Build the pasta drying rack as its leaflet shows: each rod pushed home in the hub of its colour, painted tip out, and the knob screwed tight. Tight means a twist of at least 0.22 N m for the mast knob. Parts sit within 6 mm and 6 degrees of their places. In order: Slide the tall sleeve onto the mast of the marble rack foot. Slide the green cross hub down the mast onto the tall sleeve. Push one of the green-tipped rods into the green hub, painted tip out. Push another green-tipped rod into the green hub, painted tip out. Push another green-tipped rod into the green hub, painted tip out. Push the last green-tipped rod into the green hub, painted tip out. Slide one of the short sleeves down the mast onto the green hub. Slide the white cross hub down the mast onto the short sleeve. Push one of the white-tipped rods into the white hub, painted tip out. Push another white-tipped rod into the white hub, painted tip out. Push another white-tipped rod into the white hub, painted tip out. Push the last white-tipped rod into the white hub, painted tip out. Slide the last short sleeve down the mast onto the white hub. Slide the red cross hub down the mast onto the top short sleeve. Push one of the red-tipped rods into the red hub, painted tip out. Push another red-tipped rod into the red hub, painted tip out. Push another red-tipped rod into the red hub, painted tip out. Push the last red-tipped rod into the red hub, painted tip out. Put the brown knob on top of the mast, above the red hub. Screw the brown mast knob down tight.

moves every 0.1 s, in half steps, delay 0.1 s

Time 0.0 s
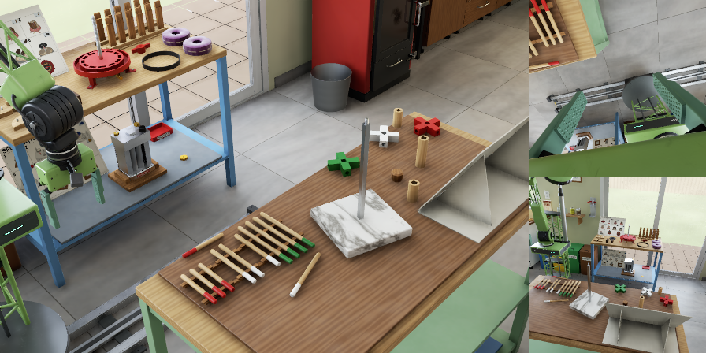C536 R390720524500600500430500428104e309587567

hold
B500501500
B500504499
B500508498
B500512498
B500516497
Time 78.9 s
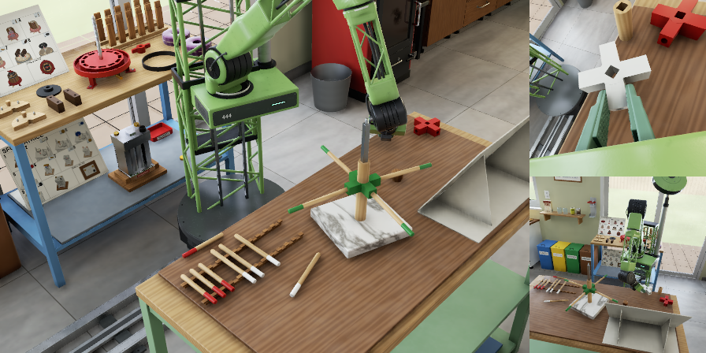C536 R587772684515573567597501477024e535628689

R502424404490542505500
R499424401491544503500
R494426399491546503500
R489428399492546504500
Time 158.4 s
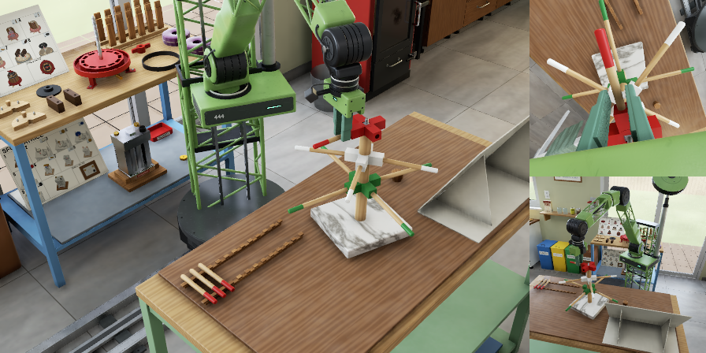C536 R539713578499600500456500590021e496617680

R500498500
R500486500
R495472496500502500500
R471460480500510500500
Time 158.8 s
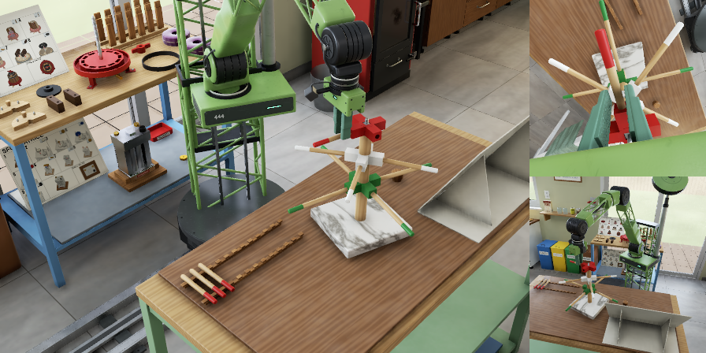C536 R539711578499600500456500590021e496617681

R444462458501520498500
R420488442501530498500
R410514434500540500500
R406536433500544500500
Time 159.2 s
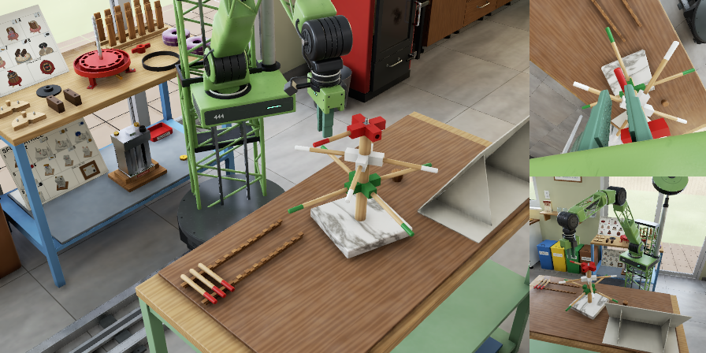C536 R523706567500600500477500597021e488619674

R404546439500544500500
R406552441499544502500
R408560446499542502497
R411566451498542499500
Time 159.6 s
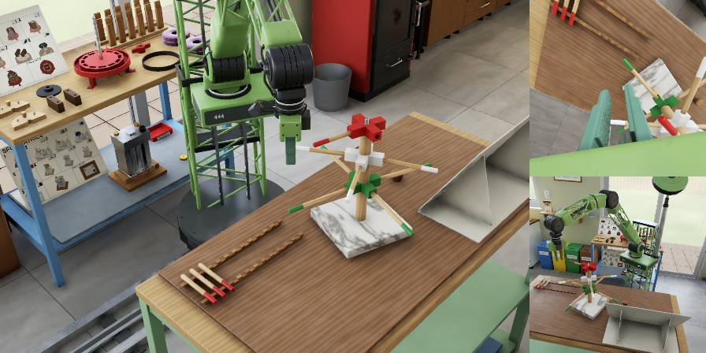C536 R505716555500600500506500600021e482624666

R410568453498540499500
R413572458500540500500
R414578461499538502500
R416580466499536502500
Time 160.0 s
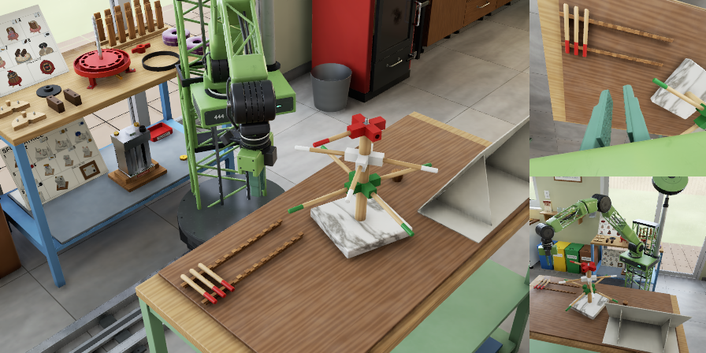C536 R486731546500600500536499593018e472632656

R419586471500536500500
R424592475500534500500
R429594479498530499500
R440600484497526501500
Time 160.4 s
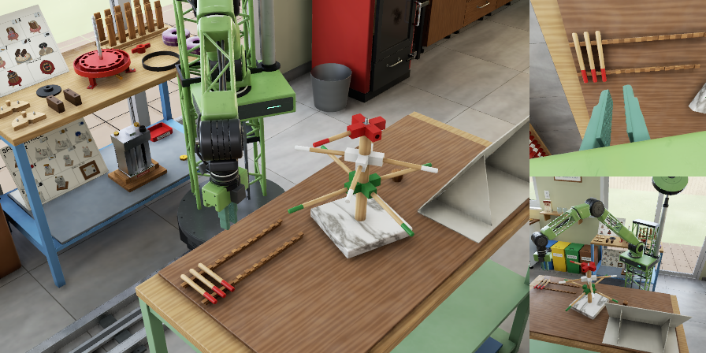C536 R469750540500600501559499581018e463641647

R446602491499522502500
R463592496500516500500
R479576499500510500500
R491552503
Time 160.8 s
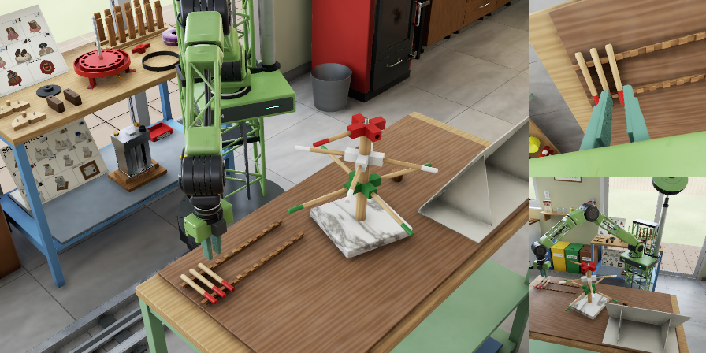C536 R458773538500600500571500571018e457653638

R497532503
R497514501
hold
hold
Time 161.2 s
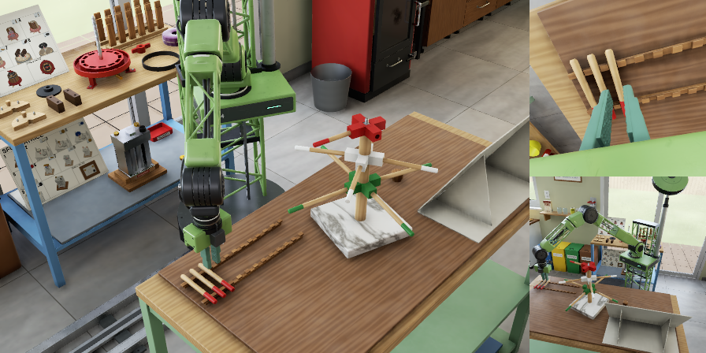C536 R458777538500600500571500570018e457654637

hold
hold
hold
R502514501
R503530499
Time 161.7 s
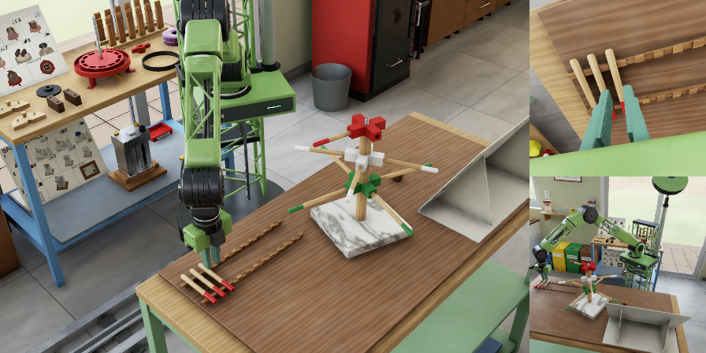C536 R458777538500600500571500570018e457655637

R503542499
R500542500
R500534500
R501526498
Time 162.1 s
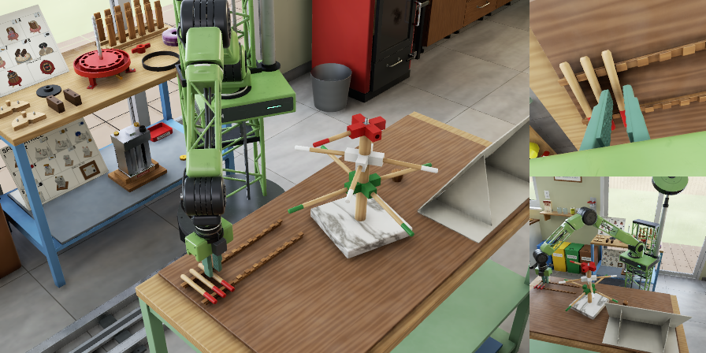C536 R458785538500600500571500570018e457658634

R502512501
hold
R500498500
R501500498500500500482
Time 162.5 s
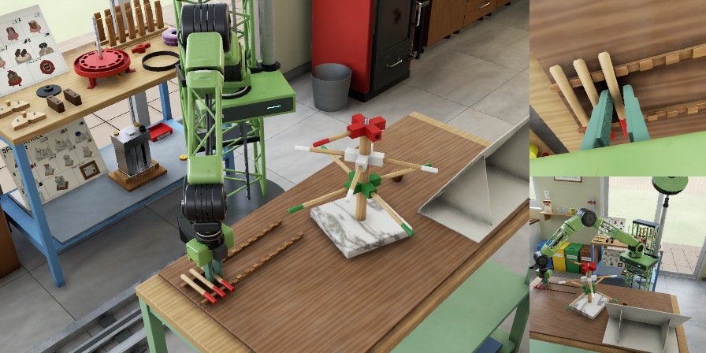C536 R459788538500600500571500570018e457660633

hold
R500500500
hold
hold
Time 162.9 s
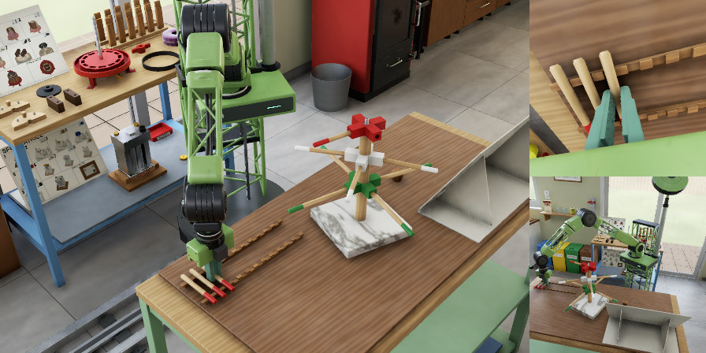C536 R459789538500600500571500570011e457660633

hold
R500484500
R502462501
R515432505498490499500
R530410510500478500500
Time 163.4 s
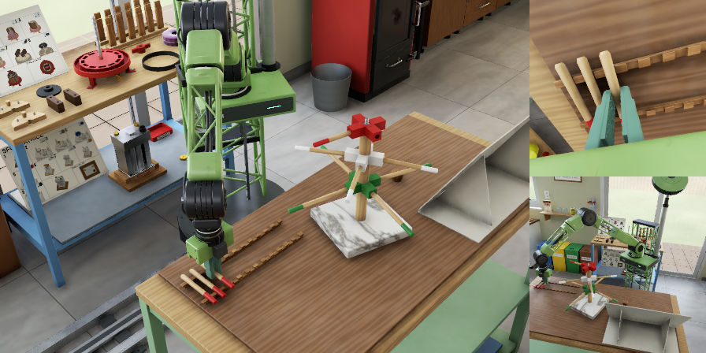C536 R459785538500600500571500570011e457658634

R548396520500464500500
R560396528500456500500
R570398538500448500500
R575402542502444501500
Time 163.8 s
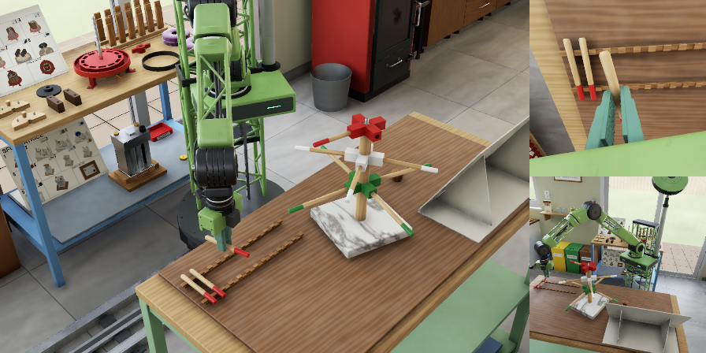C536 R470761543500600499548501588011e464642647

R577408547502440501500
R577412553502438501500
R577416559501436498500
R580420564501434498500
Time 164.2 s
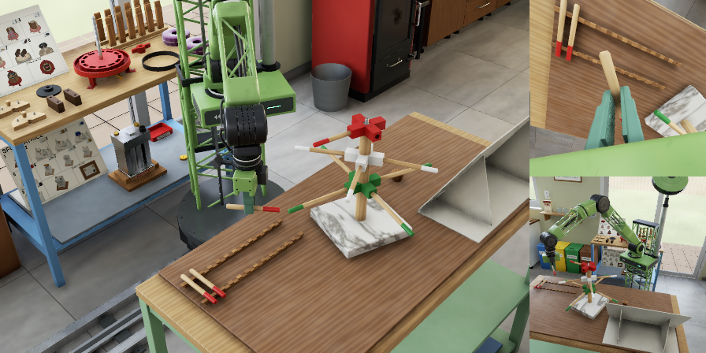C536 R487741554500600500503500600011e473628660

R579426568502432501500
R577428572502430501500
R574434575500430500500
R572440576501430498500
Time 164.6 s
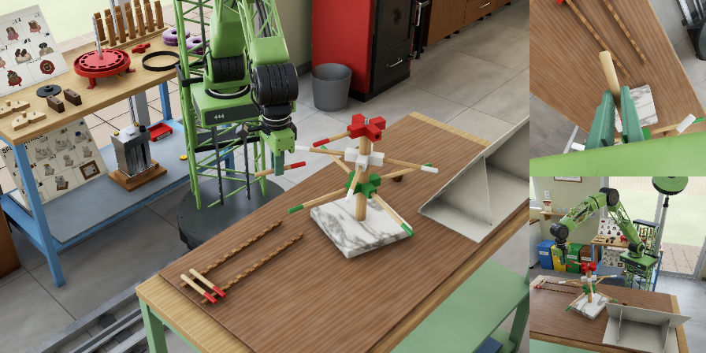C536 R504725569500600500453500588011e480616675

R568448580503428499500
R567454579502428501500
R562458580500428500500
R560464581500428500500
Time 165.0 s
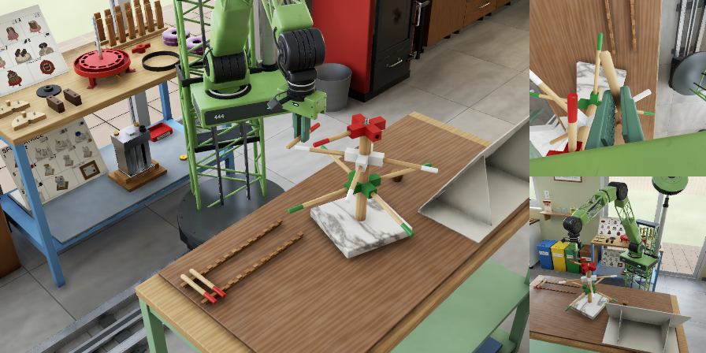C536 R517715584500600499418500557011e484609687

R558474580502430501500
R556480578502430501500
R554488573502430501500
R552496566501430498500
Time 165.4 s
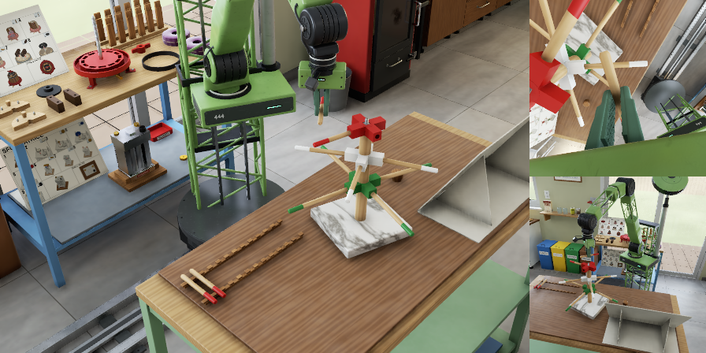C536 R531708603500600499400500500011e489601703

R549512548501440498500
R543524529502452501500
R532528504502470501500
R520522492500488500500
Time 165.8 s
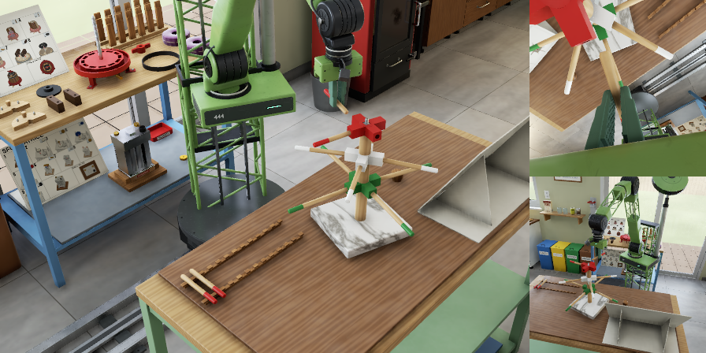C536 R541711612500600500409500459011e493601705

R507510492
R503502497
hold
hold
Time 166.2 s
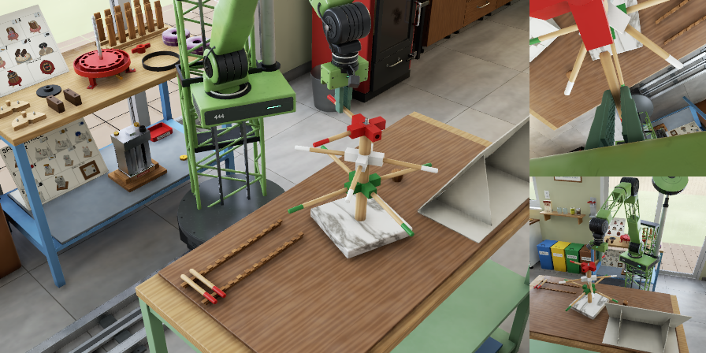C536 R543713611500600500410500457011e494602704

hold
R501500498
R502500494
R503500491
R503498491
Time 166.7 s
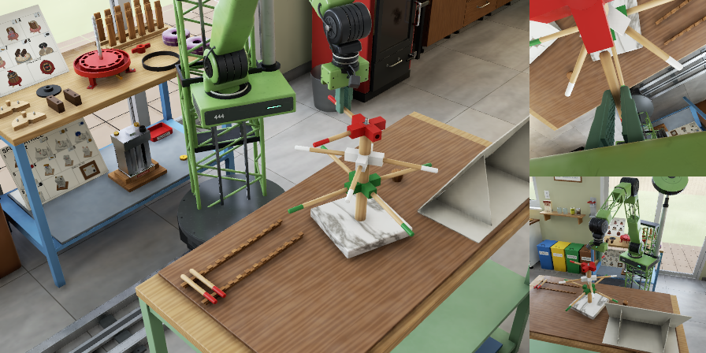C536 R543713610500600500410500457011e494602704

R505500491
R505500491
R505502491
R503500491
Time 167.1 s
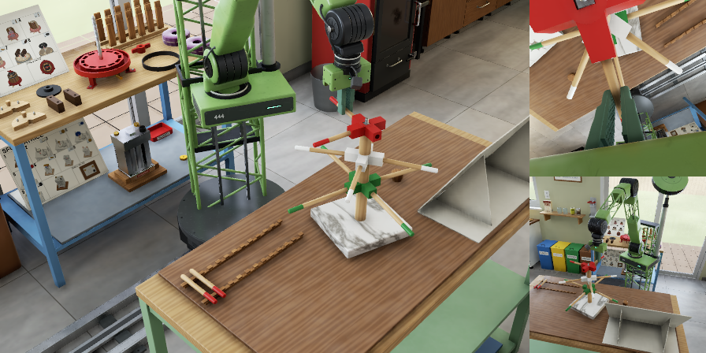C536 R544713608500600500410500457011e495603702

R503498491
R503500491
R505500491
R505500491
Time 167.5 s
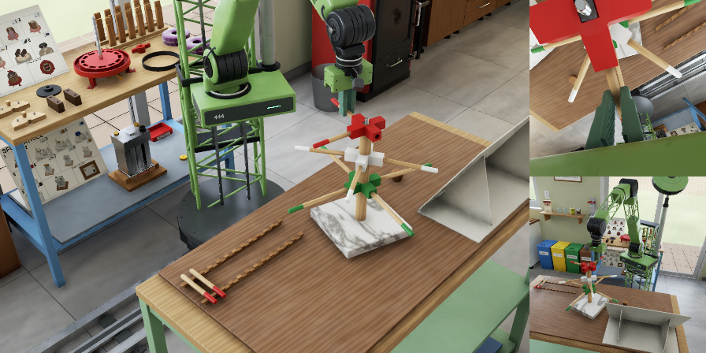C536 R545713606500600500410500457011e496604700

R505500491
R503500491
R504500489
R505500491
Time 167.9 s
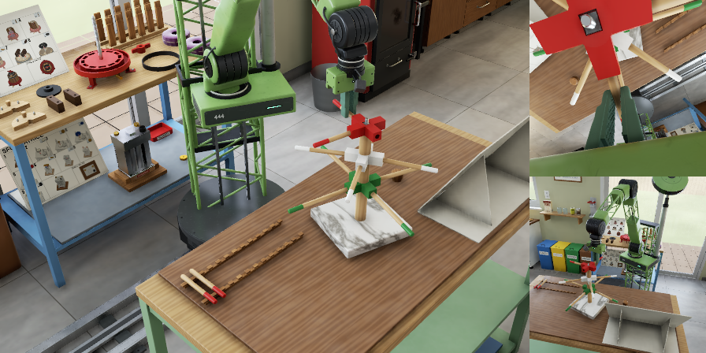C536 R546713604500600500410500457011e497605698

R505500491
R505500491
hold
R500500500
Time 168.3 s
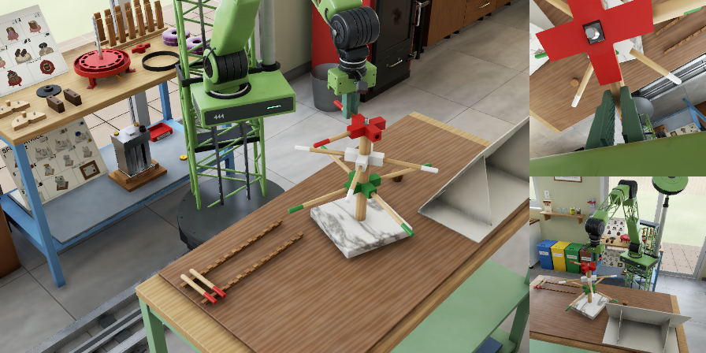C536 R547713603500600500410500457011e497606697

hold
hold
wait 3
R500500500500500500514
R500500500500498500510
